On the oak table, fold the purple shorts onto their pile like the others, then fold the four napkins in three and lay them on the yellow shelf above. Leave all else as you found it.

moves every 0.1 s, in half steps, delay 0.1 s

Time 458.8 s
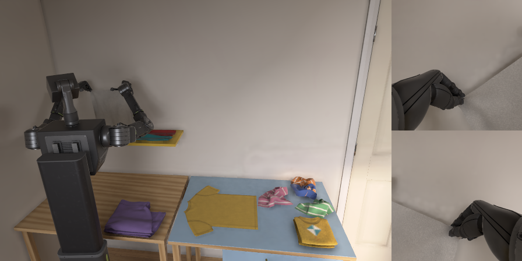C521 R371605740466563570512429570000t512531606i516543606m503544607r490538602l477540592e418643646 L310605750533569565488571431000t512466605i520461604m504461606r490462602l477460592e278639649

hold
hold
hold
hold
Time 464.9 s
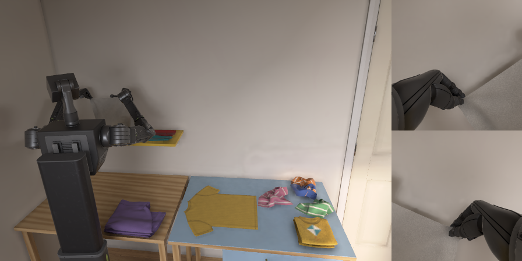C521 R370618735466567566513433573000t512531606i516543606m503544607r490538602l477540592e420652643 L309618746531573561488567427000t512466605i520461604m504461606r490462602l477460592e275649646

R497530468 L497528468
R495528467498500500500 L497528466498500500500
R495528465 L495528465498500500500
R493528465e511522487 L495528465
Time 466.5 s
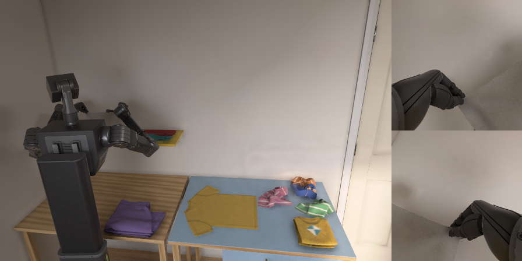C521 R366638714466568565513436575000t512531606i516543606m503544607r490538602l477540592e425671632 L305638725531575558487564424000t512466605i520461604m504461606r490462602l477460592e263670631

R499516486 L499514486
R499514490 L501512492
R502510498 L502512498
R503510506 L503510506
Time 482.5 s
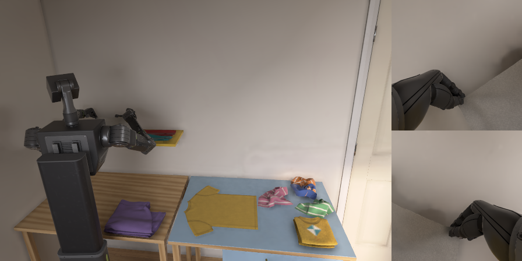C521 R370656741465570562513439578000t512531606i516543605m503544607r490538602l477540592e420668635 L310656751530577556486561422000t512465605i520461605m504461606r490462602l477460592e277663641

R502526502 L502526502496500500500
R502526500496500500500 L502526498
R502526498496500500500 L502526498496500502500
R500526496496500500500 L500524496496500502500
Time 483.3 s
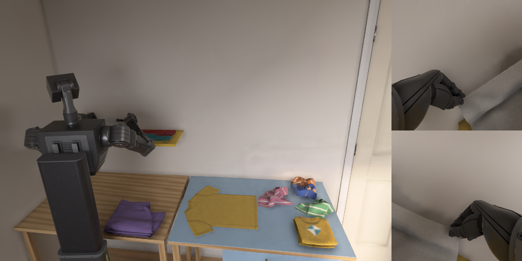C521 R371666741464573559514442580000t512531606i516543605m503544607r490538602l477540592e419670634 L310666752530580552485558420000t512465605i520461605m504461606r490462602l477460592e278665640

R495520473494502499500 L497518472494500501500
R497518472492502497500 L495518471494500501500
R495516469492502497500 L497516472494500501500
R497516472494502497500 L497514472494500499500
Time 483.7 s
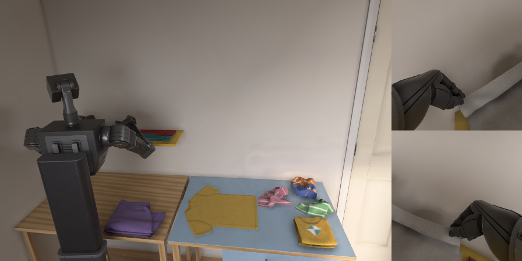C521 R370670738466575556515445582000t512531606i516543605m503544607r490538602l477540592e420673632 L309670748529582549485555418000t512465605i520461605m504461606r490462602l477460592e276668637

R497514474494502499500 L497514472494500499500
R497514474494502499500 L497514474494500501500
R495512473494502497500e507506493 L497514474
R495512471494500497500 L497512472496500502500
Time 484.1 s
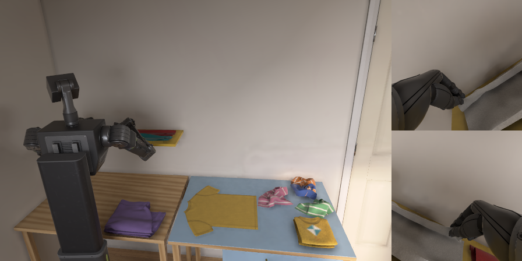C521 R369673733467578554515448584000t512531606i516543605m503543607r490538602l477540592e420676630 L309673743529584546485551416000t512465605i520461605m504461606r490462602l477460592e274671634

R495512471494500497500 L497512470494500501500
R495512469 L497510470
R495510469496502498500 L495510469496500502500
R497508472496502498500 L495508471496500500500
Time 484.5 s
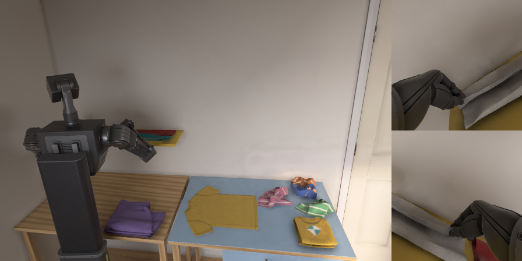C521 R368675729468580552515451586000t512531606i516542605m503543607r490538602l477540592e422677628 L308675739528585544485549414000t512465605i520461605m504461606r490462602l477460592e271674631

R497506474496502498500 L497508472
R496506478496502500500 L498506478
R498504482 L500502484498500500500
R499500490498500500500 L499500490
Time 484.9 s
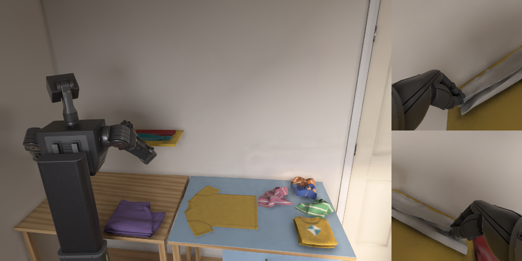C521 R367677724470581550515452587000t512531606i516542605m503543607r490538602l477540592e422679626 L307677734528586542485547413000t512465605i520461605m504461606r490462602l477460592e269676628

R501500494
hold
hold
hold
R502496496t503523492 Lr500499500
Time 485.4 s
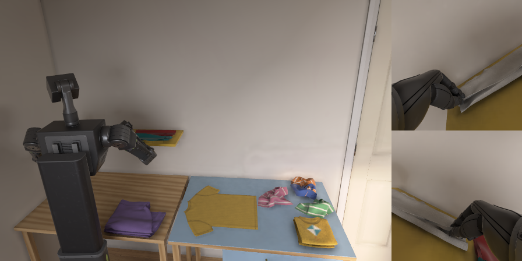C521 R367677723470582549515453587000t512531606i516542605m503543607r490538602l477540592e422680625 L307677733528586542485547413000t512465605i520461605m504461606r490462602l477460592e269677628

Rt502514495i501496498m500499497r499506501l499504501 L500496496t502491496i497502499m500499499r499494501l499495501
R502496496t501499498i502510501m500510498r499514501l498513501 Lt501506499i498489501m499489500r499485501l498485501
R503496494t501487499i501516500m500515500r500520500l499523500 L499494494t501516500i499479502m500482500r499480500l500480500
Rt501484499i501517500m500513499r500514500l500517500 Lt502518500i499480500m500481499r501486499l501485500
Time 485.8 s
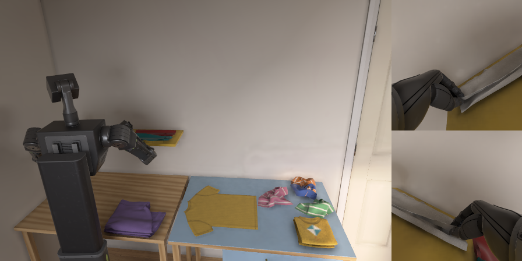C521 R367677723470582549515453587000t512533605i517545606m503546605r489544603l475544593e422680625 L307677733528586542485547413000t511466604i519458605m503457606r489456603l475454592e269676628

R501496494i500511499m500509499r501508499l502508499 L499496494t501513500i499487499r501492499
R501494494t500495499i500504499m500505499r500505499l502504499 L500496496t500505500m500494500r501495500l501496499
R503494494 L498496496i500499500m500499500
R507496489m500501501r500502500 L493494491r500498500
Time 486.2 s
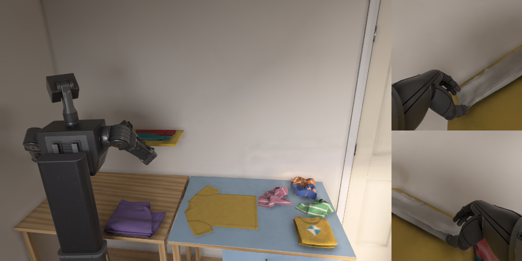C521 R367676722470582549515453587031t513518604i518561605m503561605r489560602l477562592e422680625 L306677733528586541485547413032t513483604i518439605m503438605r490440602l477438592e268676628

R512496481 L485496486l500499500
R517494472 L476494478
R519488466 L473492471
R518484462 L473486467
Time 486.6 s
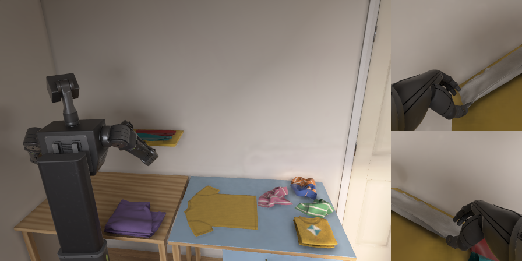C521 R369676720470582549515453587031t513518604i518561605m503561606r489561602l477563592e424680624 L304676731528586542485547413032t513483605i518439606m503439605r490439602l477437591e266677626

R512478461 L477480466
R508470463 L481474464
R504466464 L483468464
R500466464 L485466464
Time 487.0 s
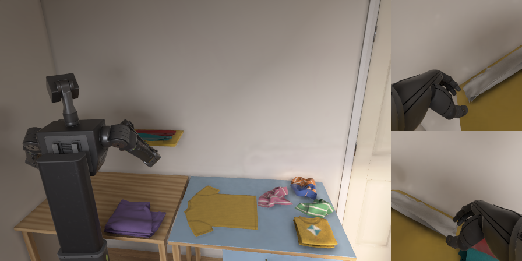C521 R372672713470582549515453587031t513518604i518561605m503561606r489561602l477563592e428681621 L299673726528586542485547413032t513483605i518439606m503439605r490439602l477437592e261677622

R498468462e512492501 L485466464
R496468461 L487468465
R496470461 L492468463
R496470461 L494470461
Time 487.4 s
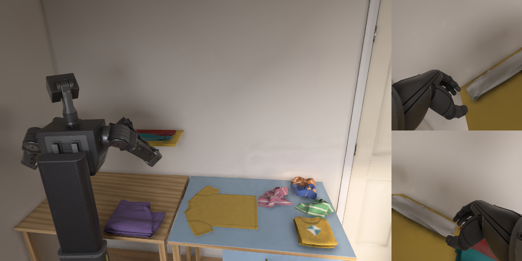C521 R371666706471582549516453587031t513518604i518561605m503561606r489561602l477563592e430680621 L296667719528586542485547413032t513483605i518439606m503439605r490439602l477437592e257677619

R494470461 L498470462
R492470461 L498468460
R490472461 L502468460
R486470460500498500500e513480513 L504470458
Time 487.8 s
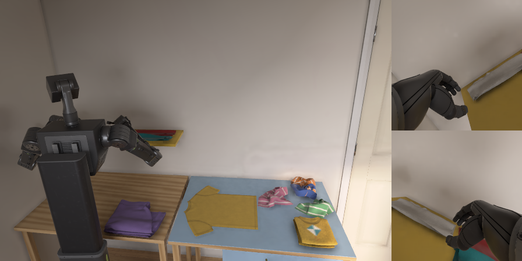C521 R370661700470582549515453587031t513518604i518561605m503561606r489561602l477563592e430680621 L296662712528586542485547413032t513483605i518439606m503439605r490439602l477437592e254676617

R482470460e571410537 L506470458
R487474465e594372545 L508474465
R499486474e585374537 L507480473
R506494484e548420519 L506488482500502502500
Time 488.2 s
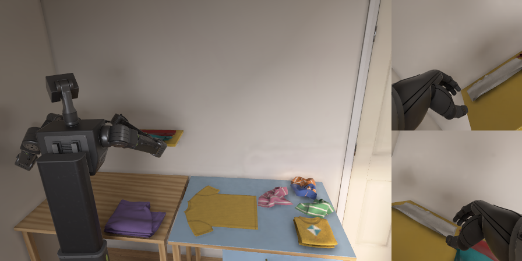C521 R367656693470581550515452587031t513518604i518561605m503561606r489561602l477563592e438669626 L296657706528586542485547413032t513483605i518439606m503439605r490439602l477437592e251675615

Re521462508
R502498496498500500500
hold
hold
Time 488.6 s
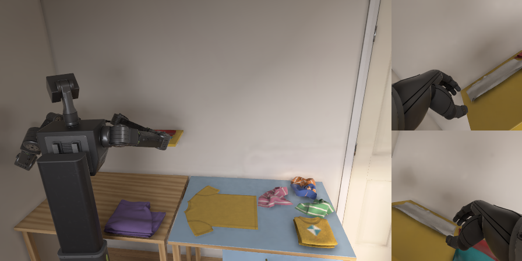C521 R367656692470582549515453587031t513518604i518561605m503561606r489561602l477563592e445659628 L297656705528587542484547413032t513483605i518439606m503439605r490439602l477437592e251675615

R505498490502498502500 L511500491
R510496483506494503500 L524504484502498502500
R519496472510488503500 L539510474506498505500
R526494464512484503500 L552514465508498505500
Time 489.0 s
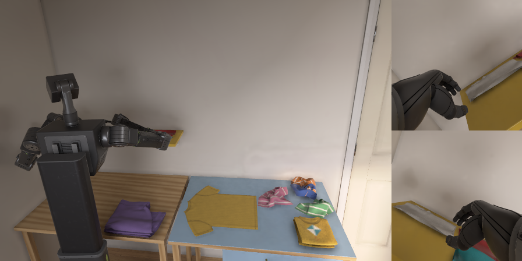C521 R368656691469581550514452587031t513518604i518561605m503561606r489561602l477563592e446659627 L299657703527586542485547413032t513483605i518439606m503439605r490439602l477437592e251676614

R528494461514482505500 L558516460507498507500
R528494461514482505500 L560516460507498507500
R526496460514482505500 L558518462507498507500
R526496460514482505500 L558518462508500505500
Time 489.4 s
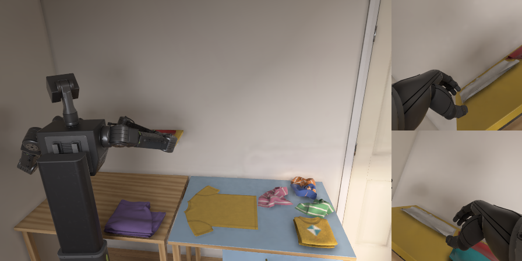C521 R372655685461576553506445583031t513518604i518561605m503561606r489561602l477563592e455659619 L309659697523585547484551415032t513483605i518439606m503439605r490439602l477437592e255680613

R526494460514482505500 L558518462507500507500
R526494460514482505500e551474435 L558516460507498507500
R526494460514482505500 L558516460507498507500
R526494460514482505500 L558516460510498505500
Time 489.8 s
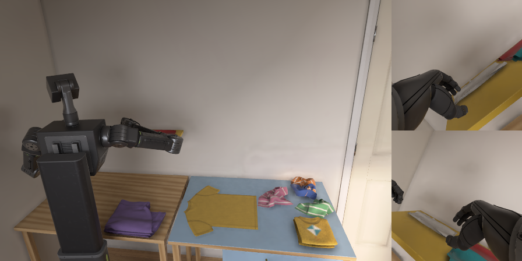C521 R376654679454571554500439579031t513518604i518561605m503561606r489561602l477563592e464657608 L317662692520584550483554417032t513483605i518439606m503439605r490439602l477437592e260685611

R526494460514480505500 L558518462509498507500
R524494462514482505500 L556518461507498507500
R519496466512484505500 L547514469506498505500
R515496473510488503500 L535510473504500502500
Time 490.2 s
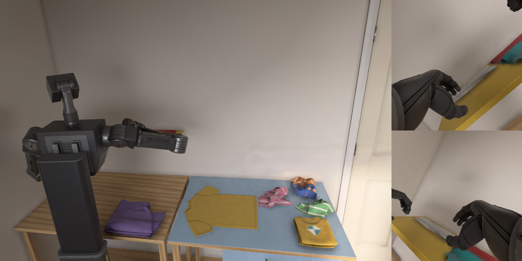C521 R381652672445564554493432573031t513518604i518561605m503561606r489561602l477563592e472651596 L329666685515582555482557420032t513483605i518439606m503439605r490439602l477437592e267690609

R508498485 L520506484
R501498492502496500500
hold
hold
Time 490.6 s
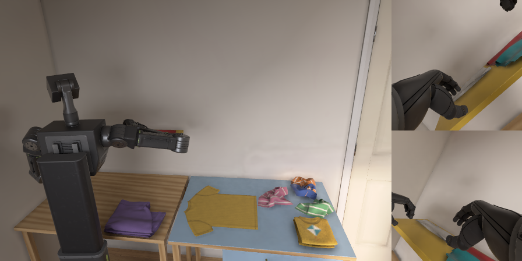C521 R383652669442561554490429570031t513518604i518561605m503561606r489561602l477563592e474648590 L333667682514581556481558421032t513483605i518439606m503439605r490439602l477437592e271692608

hold
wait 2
R498500498 L496498498
hold
R496500498 L496498498
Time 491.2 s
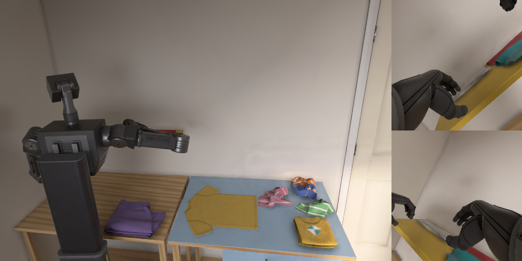C521 R383652669442561553490430570031t513518604i518561605m503561606r489561602l477563592e474648590 L333667682515581556481558421032t513483605i518439606m503439605r490439602l477437592e271692608

hold
hold
hold
B497500500
B488499500
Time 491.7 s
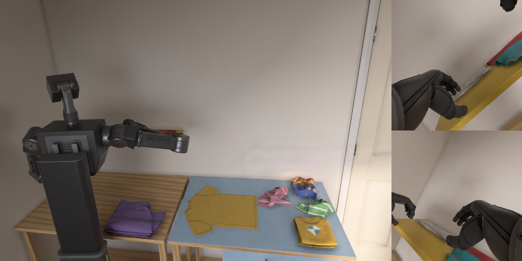C521 R383652669442561553490430570031t513518604i518561605m503561606r489561602l477563592e474648590 L332667682515581556481558421032t513483605i518439606m503439605r490439602l477437592e271692608

L498498496502500500500 B476499500
B463498500
B453497500
B445497501
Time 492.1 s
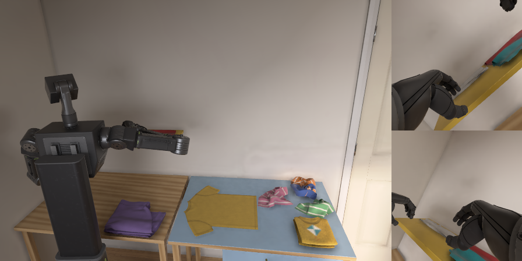C521 R383653661442562553490430571031t513518604i518561605m503561606r489561602l477563592e474648580 L332667674515581556481558421032t513483605i518439606m503439605r490439602l477437592e271692598

B439497501
B436497500
B437496500
B441496500
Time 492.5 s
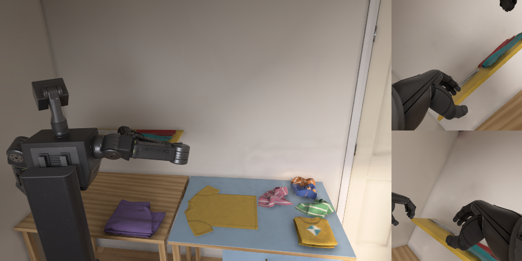C521 R383652637442561553490430570031t513518604i518561605m503561606r489561602l477563592e475648555 L333667650514581557481559421032t513483605i518439606m503439605r490439602l477437592e271692572

B447497500
B455498500
B465498501
B477499501
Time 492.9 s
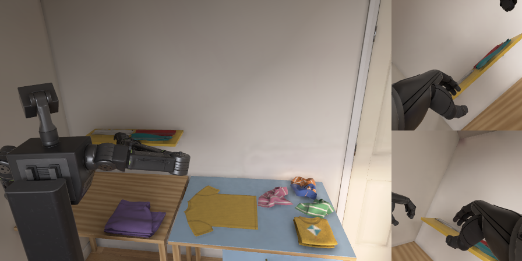C521 R384652610442561553490429570031t513518604i518561605m503561606r489561602l477563592e475648532 L334666623514581557481559421032t513483605i518439606m503439605r490439602l477437592e272692549

L497502506 B490499500
B498498499
B501495499
B501491498
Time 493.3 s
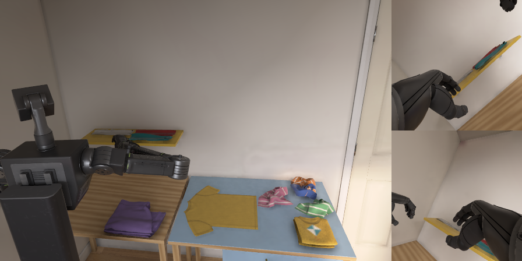C521 R384652604442561553490429570031t513518604i518561605m503561606r489561602l477563592e476648526 L334666617514581557481559421032t513483605i518439606m503439605r490439602l477437592e273692543

B502487498
B502483497
B502478496
B502474495
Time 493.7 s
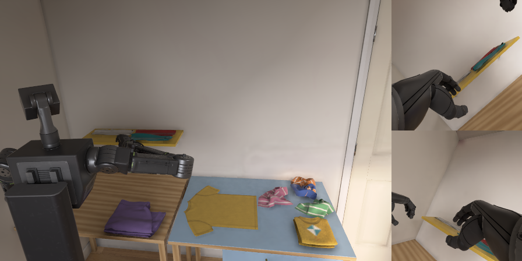C521 R390652605442562554490430570031t513518604i518561605m503561606r489561602l477563592e482648525 L340667618515581557481559421032t513483605i518439606m503439605r490439602l477437592e278692544

B502471495
B503468494
B503464493
B503461492
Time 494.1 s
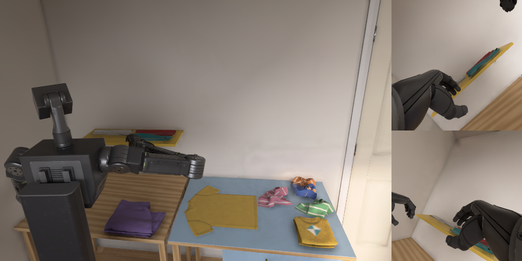C521 R404652605443562554492430571031t513518604i518561605m503561606r489561602l477563592e494648524 L354667619516581557479559422032t513483605i518439606m503439605r490439602l477437592e292692546

B503458492
B504454491
B504451491
B504449491
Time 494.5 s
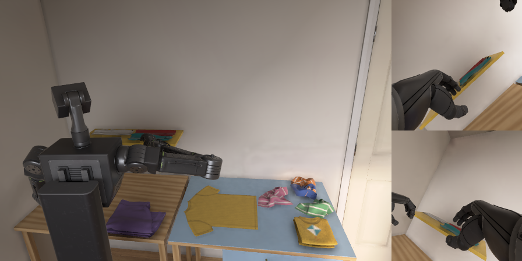C521 R425652604444561556493430571031t513518604i518561605m503561606r489561602l477563592e514648521 L376667620517581556478559422032t513483605i518439606m503439605r490439602l477437592e311692548

B505446490
B505443489
B505441489
B505440489
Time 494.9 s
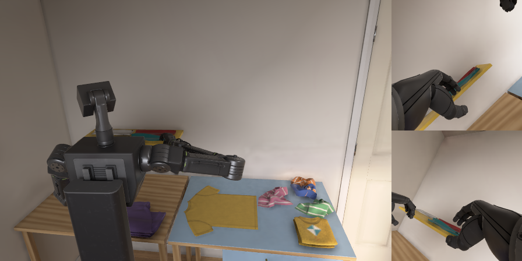C521 R452652603446562558495430571031t513518604i518561605m503561606r489561602l477563592e538648517 L403667620519581556475559423032t513483605i518439606m503439605r490439602l477437592e336692550

B505438488
B505436488
B505435488
B505434487
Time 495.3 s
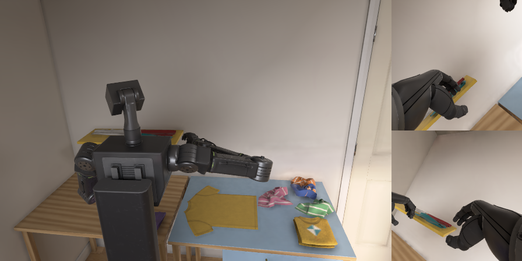C521 R479652601448561559498430571031t513518604i518561605m503561606r489561602l477563592e566648512 L431667620521581555473559424032t513483605i518439606m503439605r490439602l477437592e365692552

B505433487
B505433487
B505433487
B506432487
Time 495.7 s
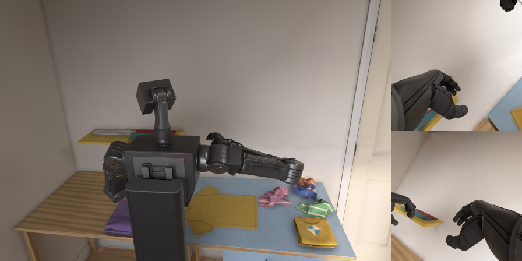C521 R516652597450561561501430571031t513518604i518561605m503561606r489561602l477563592e595648505 L469667617523581554469559425032t513483605i518439606m503439605r490439602l477437592e397692553

B506432488
B505433488
B505434487
B505435487
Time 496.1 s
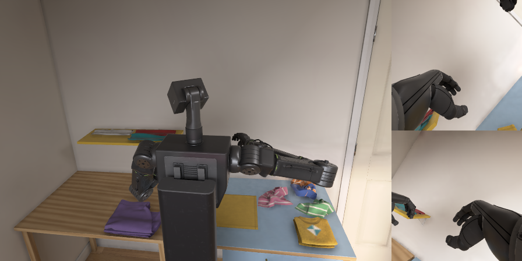C521 R550652592453561563503430571031t513518604i518561605m503561606r489561602l477563592e625648497 L503667614525581553467559426032t513483605i518439606m503439605r490439602l477437592e429692552

B505436488
B505437489
B505438489
B505440489
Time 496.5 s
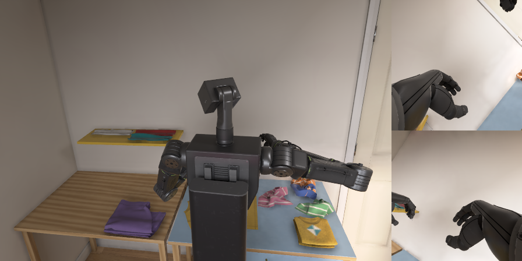C521 R582652585455561565506430571031t513518604i518561605m503561606r489561602l477563592e653648488 L536667609527581552464559428032t513483605i518439606m503439605r490439602l477437592e459692550

B505443489
B505445489
B504447490
B504450491
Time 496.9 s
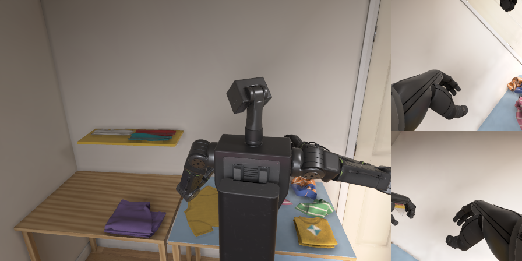C521 R610652579457561566509430571031t513518604i518561605m503561606r489561602l477563592e678648479 L565667604528581551461559429032t513483605i518439606m503439605r490439602l477437592e486692548

R496498498 B504453491
B504456491
B503459492
B503462493
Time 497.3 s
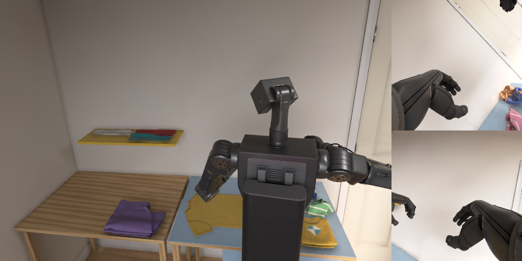C521 R633652573459561568510430570031t513518604i518561605m503561606r489561602l477563592e698648471 L589667599530581551459559430032t513483605i518439606m503439605r490439602l477437592e508692545

B503465494
B503469494
B502473495
B502477496
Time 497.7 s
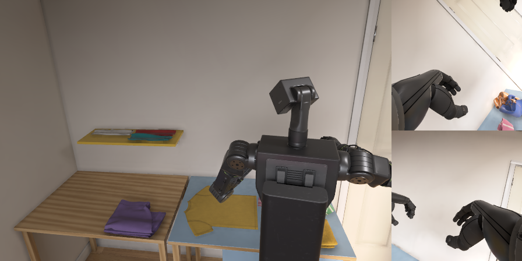C521 R650652568460561568512430570031t513518604i518561605m503561606r489561602l477563592e713648465 L606667595531581550458559431032t513483605i518439606m503439605r490439602l477437592e525692543

B502481496
B501485497
B501489498
B501492499
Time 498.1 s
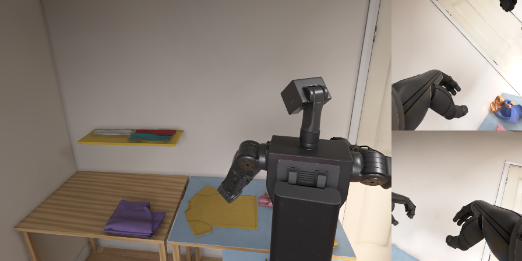C521 R660652565461561569513430570031t513518604i518561605m503561606r489561602l477563592e722648461 L616667593531581550457559431032t513483605i518439606m503439605r490439602l477437592e534692541

hold
hold
hold
L503502508500502500500t500498500i500502500m500501500r500501500l500501500
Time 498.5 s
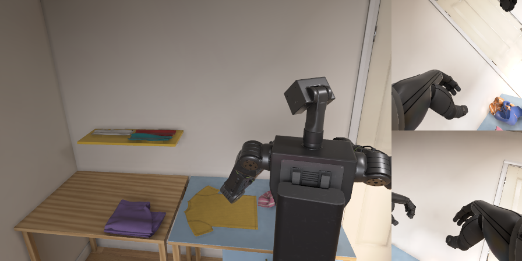C521 R662652564461561569513430570031t513518604i518561605m503561606r489561602l477563592e724648461 L618667593531581549457559431032t513483605i518439606m503439605r490439602l477437592e536692541

L514506519498504502500t500495500i500503500
L527514535496506504500t500498500i500501500m500501500
L536518546494506503500
L539520554496508504500
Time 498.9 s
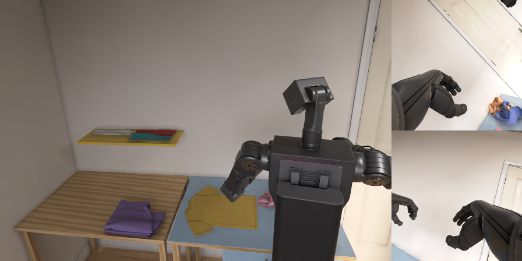C521 R661652564462561569513430570031t513518604i518561605m503561606r489561602l477563592e724648461 L620668596532582548455557431027t513480605i518441606m503440605r490440602l477438592e538691543

L541520556496508504500t500501500
L541520556494510503500
L541520556494510503500
L539520556494508503500
